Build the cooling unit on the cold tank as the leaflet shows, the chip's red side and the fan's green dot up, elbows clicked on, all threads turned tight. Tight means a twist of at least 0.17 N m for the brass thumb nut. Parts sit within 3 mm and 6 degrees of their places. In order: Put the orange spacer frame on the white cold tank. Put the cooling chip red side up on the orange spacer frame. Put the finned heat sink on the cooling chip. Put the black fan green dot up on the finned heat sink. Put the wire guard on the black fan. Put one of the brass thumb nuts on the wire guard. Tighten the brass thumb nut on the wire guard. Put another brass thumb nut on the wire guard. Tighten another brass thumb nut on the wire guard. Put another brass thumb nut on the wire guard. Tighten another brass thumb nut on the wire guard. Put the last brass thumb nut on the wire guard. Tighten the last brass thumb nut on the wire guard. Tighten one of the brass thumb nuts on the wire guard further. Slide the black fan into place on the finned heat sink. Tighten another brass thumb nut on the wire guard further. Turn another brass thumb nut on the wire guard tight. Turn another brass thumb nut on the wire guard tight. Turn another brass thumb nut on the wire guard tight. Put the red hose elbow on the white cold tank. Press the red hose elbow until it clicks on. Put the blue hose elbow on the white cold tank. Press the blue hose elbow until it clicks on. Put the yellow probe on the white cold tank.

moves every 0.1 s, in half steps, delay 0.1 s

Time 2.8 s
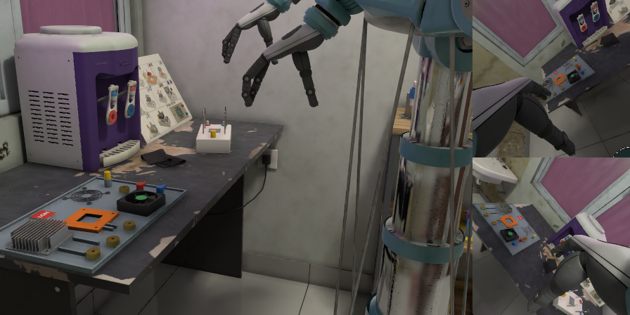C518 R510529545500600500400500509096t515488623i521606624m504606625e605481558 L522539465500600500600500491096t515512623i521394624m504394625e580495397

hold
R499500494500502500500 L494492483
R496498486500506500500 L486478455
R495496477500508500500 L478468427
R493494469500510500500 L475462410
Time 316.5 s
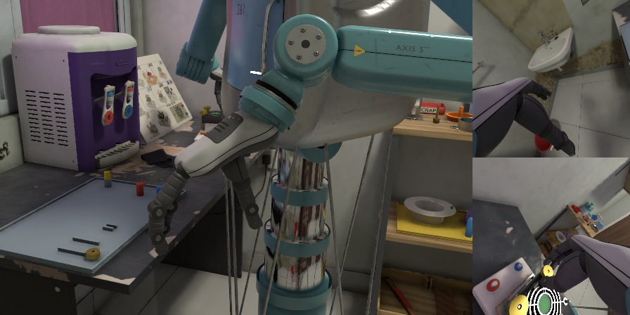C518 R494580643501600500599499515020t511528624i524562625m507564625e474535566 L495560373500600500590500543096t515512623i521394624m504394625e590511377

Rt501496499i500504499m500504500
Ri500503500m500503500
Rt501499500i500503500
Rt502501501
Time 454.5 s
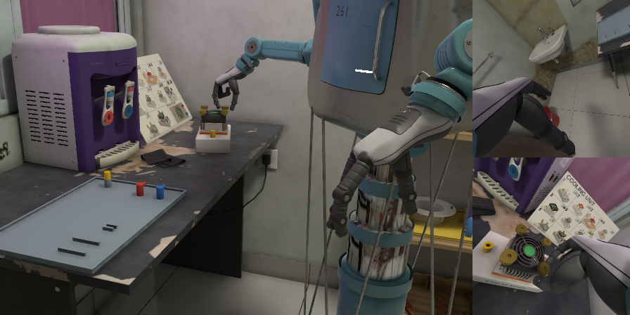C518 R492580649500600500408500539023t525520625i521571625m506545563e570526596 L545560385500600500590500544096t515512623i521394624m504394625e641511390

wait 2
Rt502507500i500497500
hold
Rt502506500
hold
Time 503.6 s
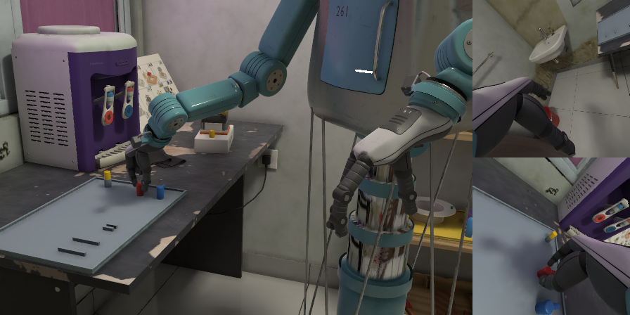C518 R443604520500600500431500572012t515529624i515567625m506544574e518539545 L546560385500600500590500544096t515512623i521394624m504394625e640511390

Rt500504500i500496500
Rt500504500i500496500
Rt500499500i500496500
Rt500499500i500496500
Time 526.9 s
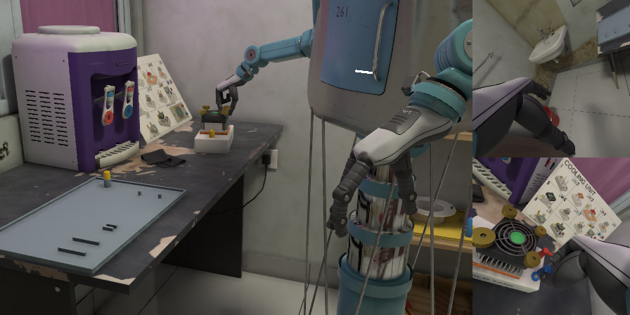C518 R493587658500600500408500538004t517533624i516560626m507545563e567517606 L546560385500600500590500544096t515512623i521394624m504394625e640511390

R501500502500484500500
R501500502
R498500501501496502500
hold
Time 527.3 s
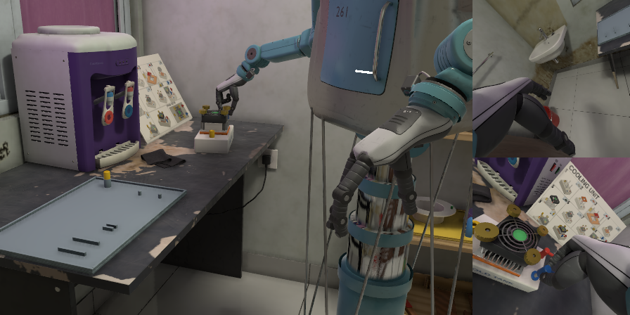C518 R493587658500600500405500532004t517533624i516560626m507545563e566517607 L545560386500600500590500544096t515512623i521394624m504394625e640511390

R500500500500500500500t501512496i502487495
hold
hold
hold
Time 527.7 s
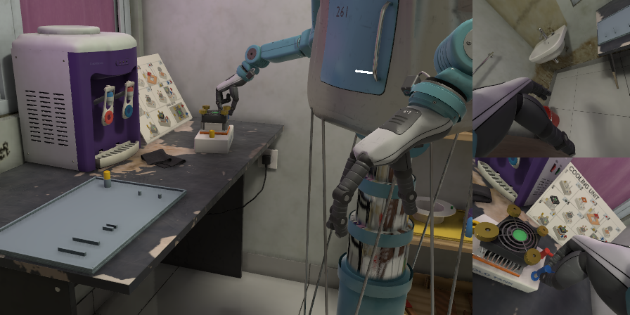C518 R493587658500600500405500531004t517532624i516559625m507545563e566517607 L545560385500600500590500544096t515512623i521394624m504394625e640511390

hold
R502502499
R503504501500502500500
R502508499
R500510500
R500512500
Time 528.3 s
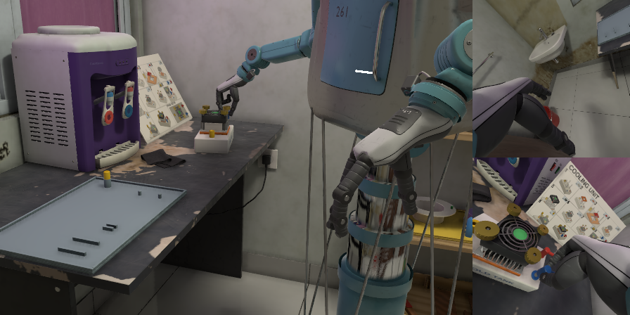C518 R493588658500600500405500532004t517532624i516559625m507545563e566517606 L546560385500600500590500544096t515512623i521394624m504394625e640511390

R500512500
R500510500
R500510500
R500510500
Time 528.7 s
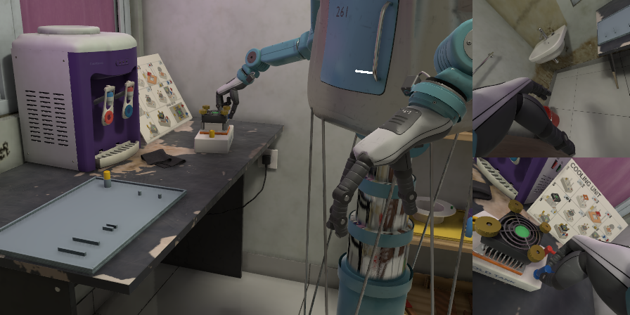C518 R493590658499600500405500532004t517532624i516559625m507545563e565518606 L545560385500600500590500544096t515512623i521394624m504394625e640511390

hold
R500504500
hold
hold
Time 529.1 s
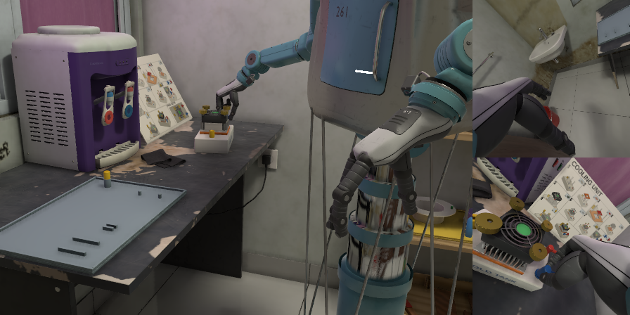C518 R493592658500600500405500532004t517532624i516559625m507545563e564519606 L545560385500600500590500544096t515512623i521394624m504394625e640511390

hold
Rt500506498i500494498
Rt500501500i500499500
Rt500499500i500501500
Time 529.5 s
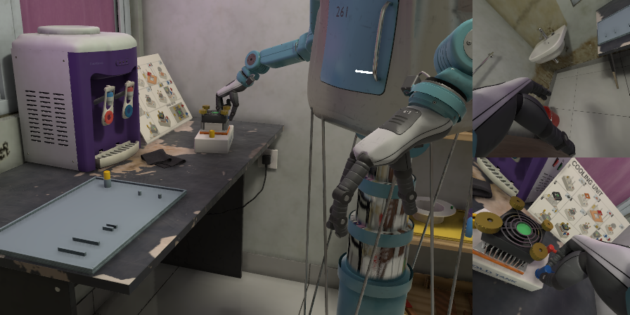C518 R493592658500600500405500532005t517532624i516560625m507545563e564519606 L545560385500600500590500544096t515512623i521394624m504394625e640511390

Rt500498500i500501500
Rt500498500i500502500
Rt500497500i500503500
Rt500495500i500506500m500499504
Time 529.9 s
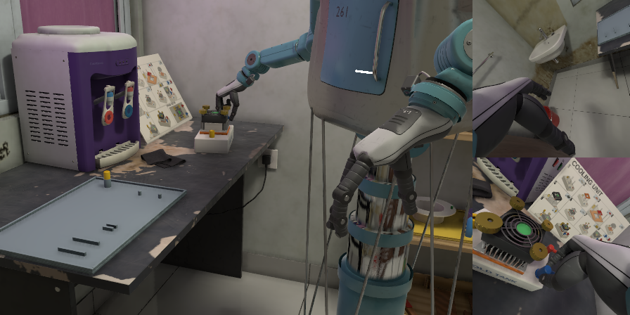C518 R493592658500600500405500532008t517530624i516562625m507545563e564519606 L545560385500600500590500544096t515512623i521394624m504394625e640511390

Rt499496500
Ri499504500m499501507
Rt499499500m500500506
Rm500500503
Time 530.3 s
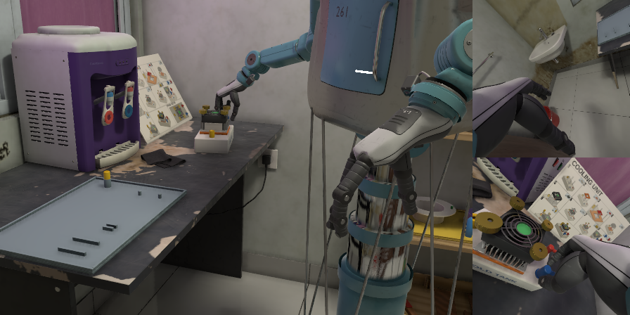C518 R493592658500600500405500532015t516526624i516568625m506544568e564519606 L546560385500600500590500544096t515512623i521394624m504394625e640511390

Rm500500502
Rm500500502
hold
Rm500500502
R500490500m500500502
R500476500
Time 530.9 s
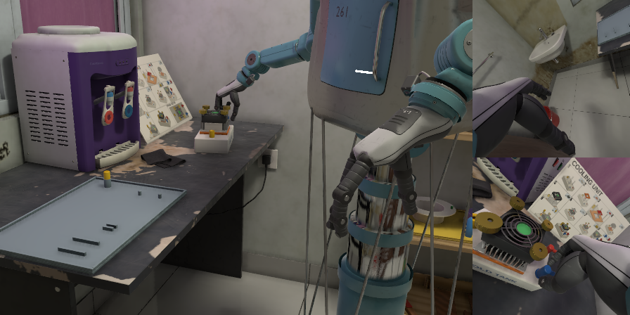C518 R493592658500600500405500532016t516525624i515568625m507544572e564519606 L545560385500600500590500544096t515512623i521394624m504394625e640511390

R508470497m500500502
R519474493
R526486493
R523496495
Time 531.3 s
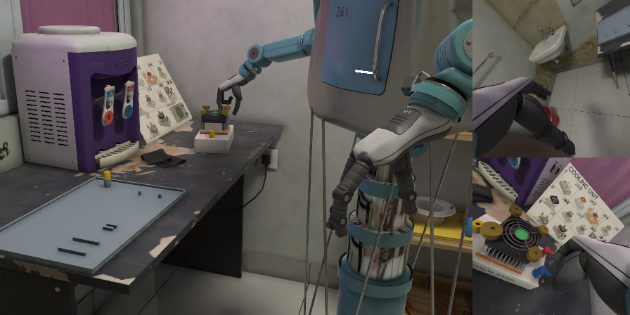C518 R495586657500600500405500532015t516525624i515568625m507544574e569517606 L545560385500600500590500544096t515512623i521394624m504394625e640511390

R514502496
hold
hold
R500500500
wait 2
R500502500
R500504500499500498500
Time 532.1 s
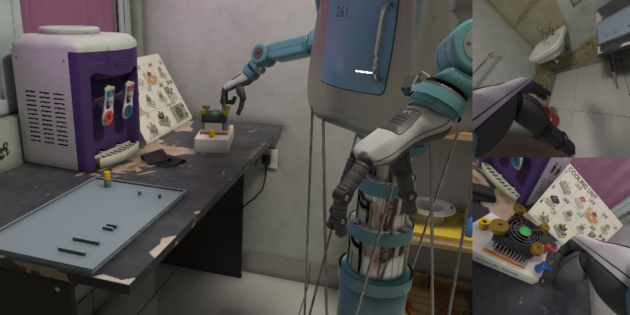C518 R498586656500600500405500532015t516525624i515568625m507544574e572516605 L546560385500600500590500544096t515512623i521394624m504394625e640511390

R497506499
R497508499
R500508500
R502508499
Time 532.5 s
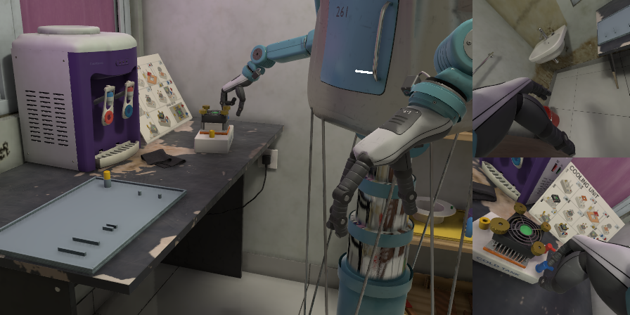C518 R498587656500600500405500532015t516525624i515568625m507544574e571517605 L545560385500600500590500544096t515512623i521394624m504394625e640511390

R502510499
R502512499i500501500
R502516499
R504518500
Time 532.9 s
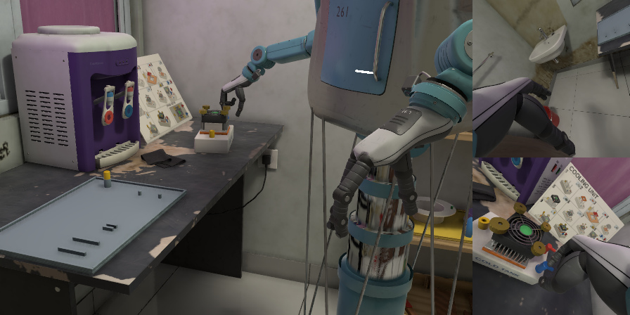C518 R497588656499600500405499532015t516525624i515567625m507544574e571517605 L546560385500600500590500544096t515512623i521394624m504394625e640511390

R506520499i500503501
R506522499i499504501
R506524499i499505502
R506528499i499506502
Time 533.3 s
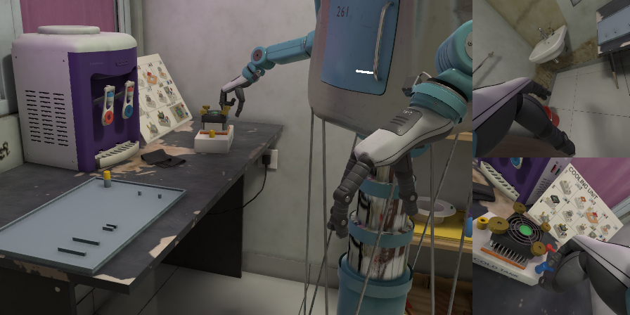C518 R497588657498600500405498532014t516525624i516565624m507544574e570517605 L546560385500600500590500544096t515512623i521394624m504394625e640511390

R508530497
R508532497i499507502
R508534497i499508502
R510538496i499509502
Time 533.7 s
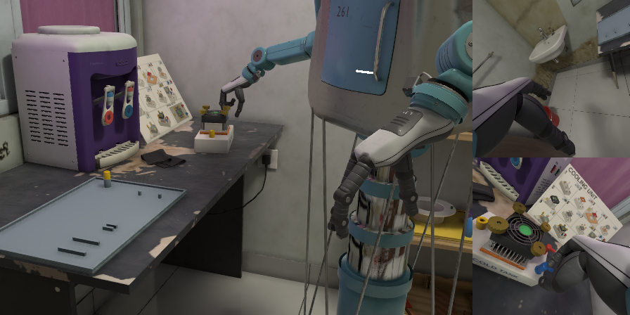C518 R497588657497600501405497532014t516525624i515565624m507544574e570518605 L546560385500600500590500544096t515512623i521394624m504394625e640511390

R510540496i499510502
R498504504499500498500i499511502
R498504504499500498500i499513503
hold
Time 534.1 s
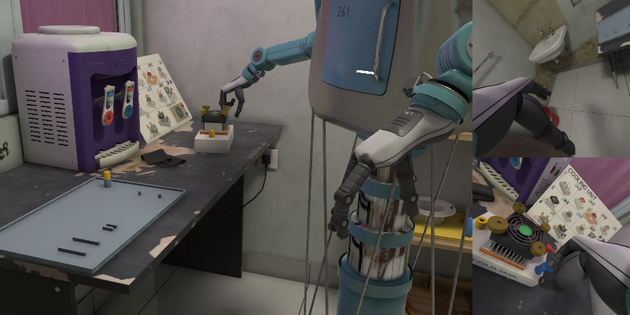C518 R497588657497600501405497532015t516525624i515566625m507544574e570518605 L546560385500600500590500544096t515512623i521394624m504394625e640511390

Ri500497500
Ri501493499
hold
R500496500i500496499
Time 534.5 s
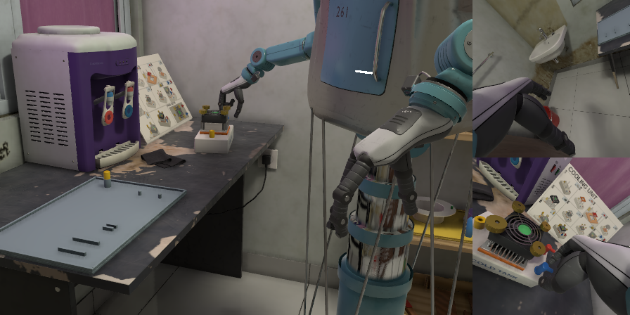C518 R496589657497600501405497532018t516525624i515572627m507544574e569518605 L546560385500600500590500544096t515512623i521394624m504394625e640511390

R502486499
R501474497
R497462495
R492450486
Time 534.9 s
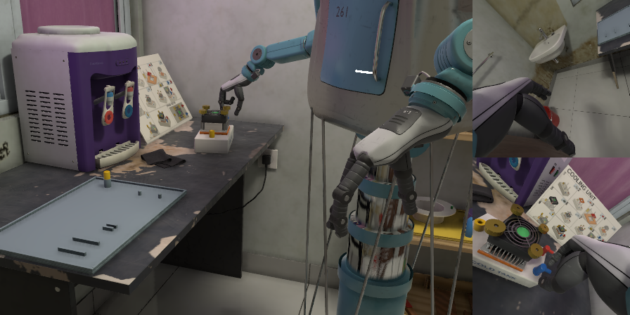C518 R496586657497600501405497532016t515525624i515569626m507544574e571517605 L546560385500600500590500544096t515512623i521394624m504394625e640511390

R482438471
R472432454
R462432439
R456434429
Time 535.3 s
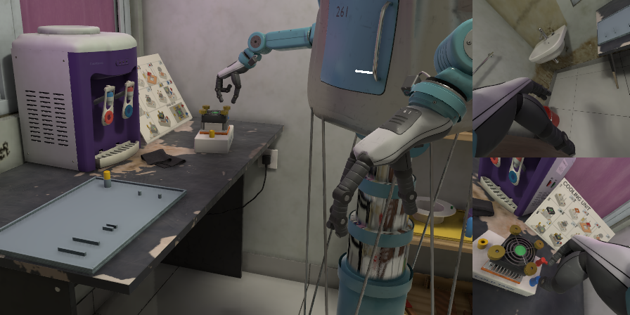C518 R492573651497600501405497532016t515525624i515569626m507544574e576512607 L546560385500600500590500544096t515512623i521394624m504394625e640511390

R452440422500496500500
R450446418500492500500
R447454415497490499500
R445460414497490499500
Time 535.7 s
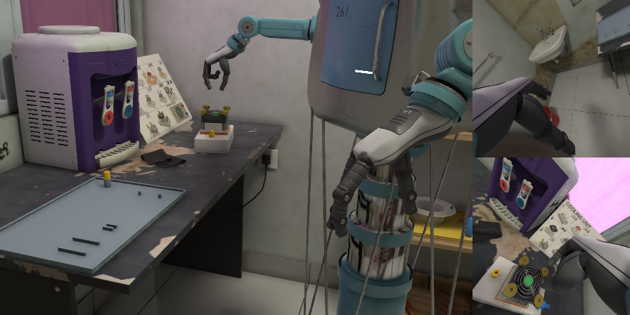C518 R483560635497600501404497529016t515525624i515569626m507544574e576511607 L546560385500600500590500544096t515512623i521394624m504394625e640511390

R444466413500490500500
R444470410500490500500
R443476408500488500500
R443480408499488498500
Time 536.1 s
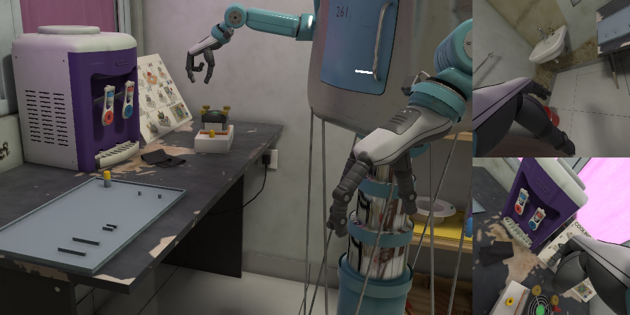C518 R471552616498600501403498522016t515525624i515569626m507544574e567513610 L546560385500600500590500544096t515512623i521394624m504394625e640511390

R443486408499490498500
R442492406500490500500
R442500406500488500500
R442506409500488500500
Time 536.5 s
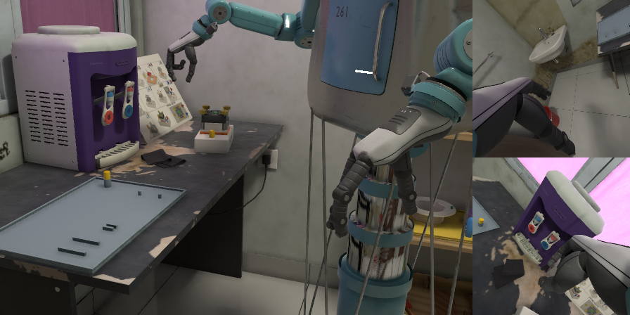C518 R459549596498600501401498515016t515525624i515569626m507544574e552514611 L546560386500600500590500544096t515512623i521394624m504394625e640511390

R442512409498490501500
R443516408498490501500
R443522408499490498500
R444530410499488498500
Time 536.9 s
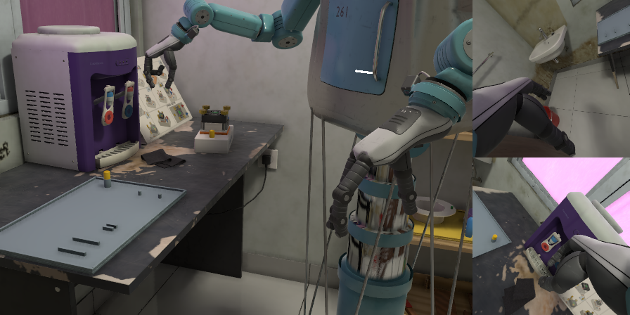C518 R446552576499600501400499507016t515525624i515569626m507544574e535514609 L546560386500600500590500544096t515512623i521394624m504394625e640511390

R446538413498488501500
R447544415498488501500
R448552417498488501500
R450560418498490501500
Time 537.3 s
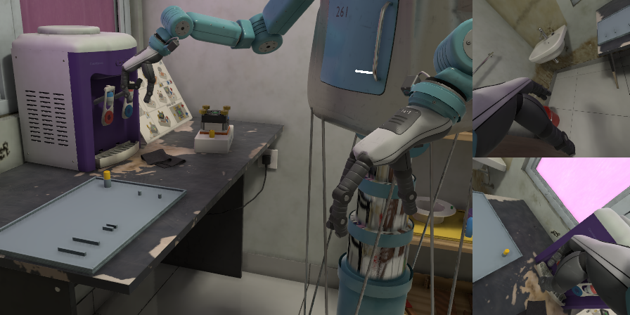C518 R435559557500600501400500499016t515525624i515569626m507544574e519518599 L546560386500600500590500544096t515512623i521394624m504394625e640511390

R455568424500490500500
R460574431499488498500
R466576441497490499500
R473574453498490501500
